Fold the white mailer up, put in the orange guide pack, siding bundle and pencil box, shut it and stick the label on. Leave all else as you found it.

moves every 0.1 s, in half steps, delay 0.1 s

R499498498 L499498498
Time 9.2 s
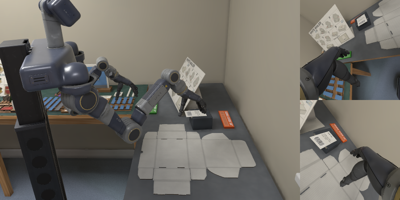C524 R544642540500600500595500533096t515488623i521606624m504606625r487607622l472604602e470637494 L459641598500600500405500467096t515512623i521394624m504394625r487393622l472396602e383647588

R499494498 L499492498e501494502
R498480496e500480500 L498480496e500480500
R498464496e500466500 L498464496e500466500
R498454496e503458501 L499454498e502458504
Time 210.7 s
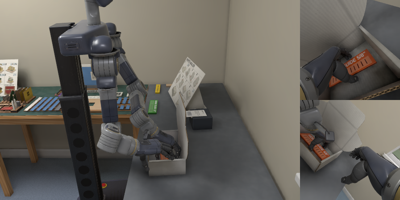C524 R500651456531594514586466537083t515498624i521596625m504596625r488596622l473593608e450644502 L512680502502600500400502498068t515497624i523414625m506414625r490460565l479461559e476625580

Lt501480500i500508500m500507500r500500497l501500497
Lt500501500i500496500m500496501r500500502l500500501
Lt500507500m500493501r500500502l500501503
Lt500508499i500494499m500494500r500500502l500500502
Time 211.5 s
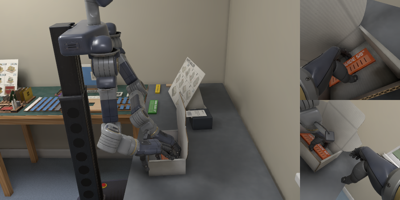C524 R500651456531594514586466537083t515498624i521596625m504596625r488596622l473593608e450644502 L512680502502600500400502497069t515496624i523412625m506412625r490460566l479461559e476625580

L492448502t500499501
L489418501t500497501
L487396502e521482492
L485396525e523490507
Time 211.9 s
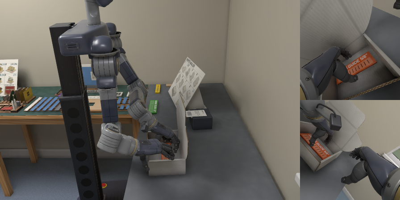C524 R500651456531594514586466537083t515498624i521596625m504596625r488596622l473593608e450644502 L510664502502600500400502498067t515494625i523412626m506412625r490460566l479461559e479623580

L481412553
R499498503 L480444585
L479474610
L484488620
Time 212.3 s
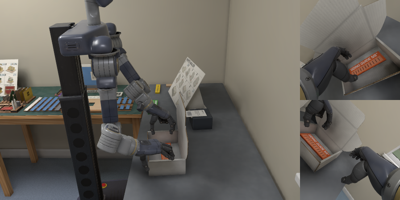C524 R500651456531594514586466537083t515498624i521596625m504596625r488596622l473593608e450644502 L506650519502600500400502498066t515494625i523412626m506412625r490460566l479461559e480629592

L489490622
L494492622e461540591
L496492622e447536589
L498490623e428536581
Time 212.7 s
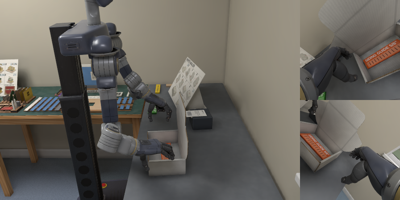C524 R500651456531594514586466537083t515498624i521596625m504596625r488596622l473593608e450644502 L504648545502600500400502498066t515494625i523412626m506412625r490460566l479461559e470638612

L503490623502498499500t500503500i500497500m500496500
L520490617500492500500t500512500i500488500m500488500
L542490611501486502500t500513500i500487500m500487500
L554490605502482499500
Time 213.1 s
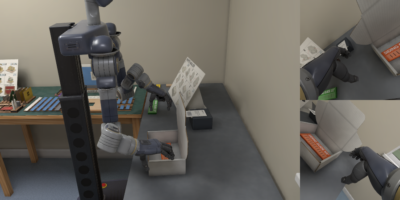C524 R500650456531594514586466537083t515498624i521596625m504596625r488596622l473593608e450644502 L509646571501600499400501492088t514505625i524401626m506402626r490460566l479461559e451644622

L554492596502482499500
L543492577502486499500
L530494554502490499500
L516496530
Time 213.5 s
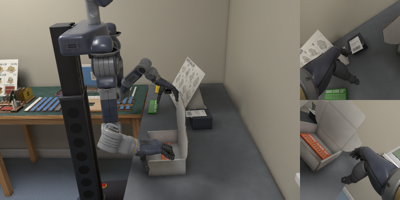C524 R500651456531594514586466537083t515498624i521596625m504596625r488596622l473593608e450644502 L519644588501600500402501481094t515507624i524399626m506399625r490460566l479461559e448644623

hold
hold
hold
L496500502
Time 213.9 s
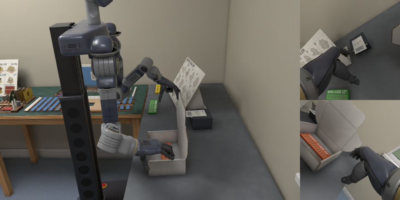C524 R500651456531594514586466537083t515498624i521596625m504596625r488596622l473593608e450644502 L520644589502600501402502481094t515507624i524399626m506399625r490460566l479461559e448644623

hold
Lt500501500i498499500m499512499
Lt500503499i495498499m498534490
Lt500504499i493497499m499550468
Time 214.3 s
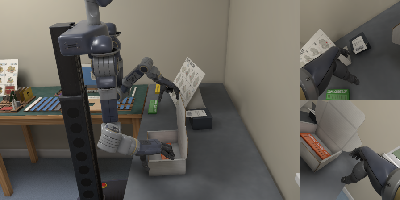C524 R500651456531594514586466537083t515498624i521596625m504596625r488596622l473593608e450644502 L520644589502600501402502481087t515509624i521397625m505416623r490460566l479461559e448644623

Li494497499m501541455
Lm502520463
hold
Lt501501500m500501494
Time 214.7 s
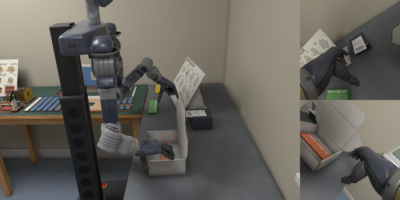C524 R500651456531594514586466537083t515498624i521596625m504596625r488596622l473593608e450644502 L520644589502600501402502481070t515512623i515396624m506456576r490460566l479461559e448644623

hold
hold
L503498530500488500500t500493501i500507501
L508496563500474500500t500487501i500512501
L510494595499462498500t500486501i500511500
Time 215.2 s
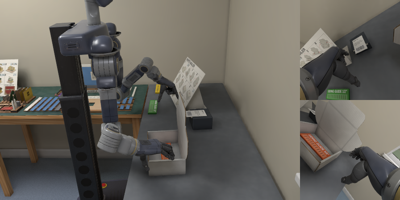C524 R500651456531594514586466537083t515498624i521596625m504596625r488596622l473593608e450644502 L520644594502600501403502475065t515509624i515402626m506456574r490460566l479461559e447644623

L513492616499456498500i500507499
L512492623500452500500i500501499
L513492625500450500500t500496499i500504500
L513494625500450500500t499500500i500505500
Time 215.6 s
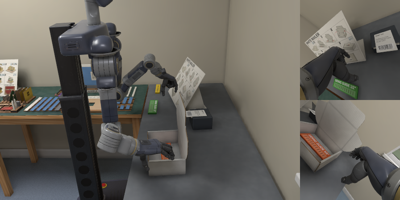C524 R500651456531594514586466537083t515498624i521596625m504596625r488596622l473593608e450644502 L523642619502600501418502443048t516496625i515411625m506456574r490460566l479461559e447644623

L511496625500452500500t500494500i500511500m500500498r500500498l500500499
L502500625500456496500t500497500i500501500m501500500r500499500l500500501
L489504627498460490500m500500501r500500501l500500501
L480508625496462486500m500500501r500500501
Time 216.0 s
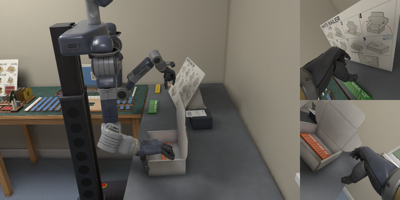C524 R501651456531594514586466537083t515498624i521596625m504596625r488596622l473593608e450644502 L525642646504600500442502418040t515492625i515417626m507456574r490459566l479461559e449644625

L474512623497466484500
L472516622496468482500
L472516622494466483500e493500508
L472514622494466483500
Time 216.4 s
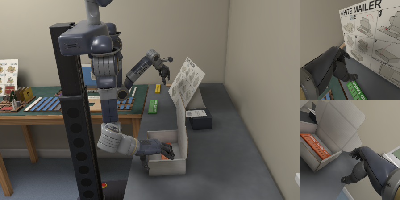C524 R500651456531594514586466537083t515498624i521596625m504596625r488596622l473593608e450644502 L520645674516599498466503406041t515492625i515415625m506456575r490460566l478461560e446644625

L474514623496468482500
L481516622496470482500
L489520621497474479500
L509524617498484472500
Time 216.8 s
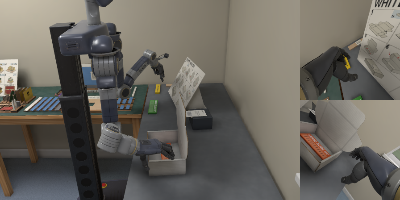C524 R500651456531594514586466537083t515498624i521596625m504596625r488596622l473593608e450644502 L515649701529596499490502401041t515492625i515415625m506456575r490460566l478461560e450643631

L528528615498494468500
L541530614500498467500
L549534607501500469500e520478557
L561540591500500478500
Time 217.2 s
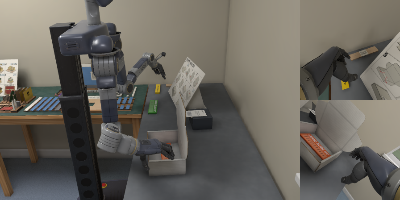C524 R500651456531594514586466537083t515498624i521596625m504596625r488596622l473593608e450644502 L521654724548588499496501400041t515492625i515415625m506456575r490460566l478461560e453640639

L568544574501500488500
L562536550502500495500
L547524529
L525512510
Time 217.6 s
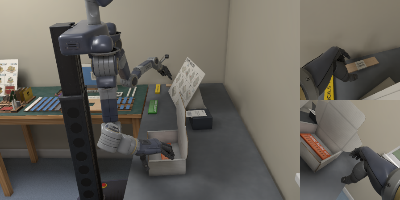C524 R500650456531594514586466537083t515498624i521596625m504596625r488596622l473593608e450644502 L535663742557582499496501400041t515492625i515415625m506456575r490460566l478461560e461633652

hold
hold
hold
hold
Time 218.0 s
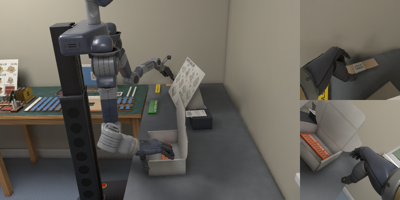C524 R500650456531594514586466537083t515498624i521596625m504596625r488596622l473593608e450644502 L537664743557582499496502400041t515492625i515415625m506456575r490460566l478461560e462632653

hold
L501498497
L503498496
hold
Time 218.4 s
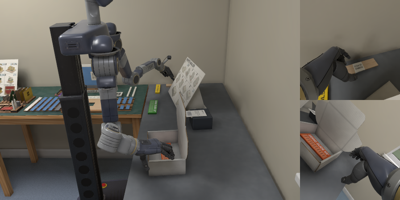C524 R500650456531594514586466537083t515498624i521596625m504596625r488596622l473593608e450644502 L538664743557582499496502400041t515492625i515415625m506456575r490460566l478461560e462632653

hold
hold
L508514503
L519532507
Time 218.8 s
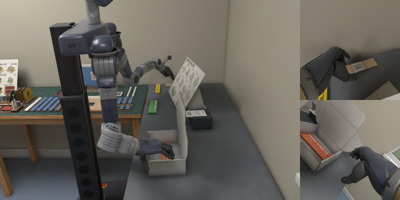C524 R500650456531594514586466537083t515498624i521596625m504596625r488596622l473593608e450644502 L539666743557582499496502400041t515492625i515415625m506456575r490460566l478461560e463632653

L528544509
L533550509
L531544505
L523534502
